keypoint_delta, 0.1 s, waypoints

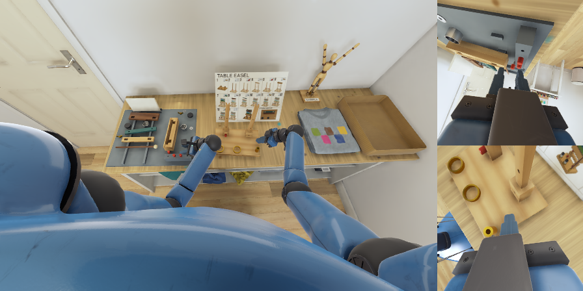R 235 797 471, -55 79 26, 43 0 90, 0. L -185 749 389, -72 67 21, -16 13 -98, 27. Base. Camera 1593, 0 88 48, 100 0 0

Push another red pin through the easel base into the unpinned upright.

R500500500498500496502500504 L483510487480476511493486509 B500500500
